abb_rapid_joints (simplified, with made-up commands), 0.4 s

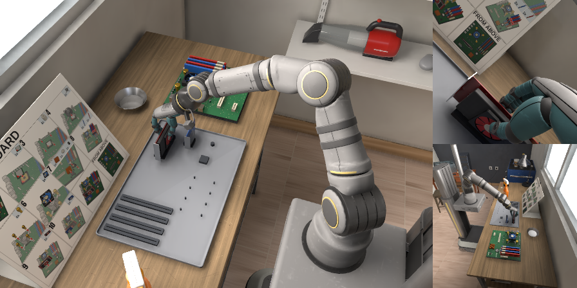R joints 56 40 39 93 -15 22 -19, 563 -184 68, 0 0 -100, 100 1 0, 14, tips 13 27 105, 20 53 105, 6 53 106. Torso joints 494. Base. Camera 208 522 926, 18 -63 -76, -95 -31 3
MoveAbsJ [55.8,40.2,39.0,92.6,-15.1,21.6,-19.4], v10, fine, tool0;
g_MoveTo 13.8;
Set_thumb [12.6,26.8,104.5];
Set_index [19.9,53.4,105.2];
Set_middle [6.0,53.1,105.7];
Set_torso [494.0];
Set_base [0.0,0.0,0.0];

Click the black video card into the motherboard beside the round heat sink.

MoveAbsJ [66.3,37.7,45.8,87.7,-10.8,32.2,-27.7], v150, fine, tool0;
g_MoveTo 0.0;
Set_thumb [13.6,40.5,100.3];
Set_index [19.0,47.6,103.4];
Set_middle [5.4,45.2,102.8];
Set_base [0.0,-0.1,0.0];
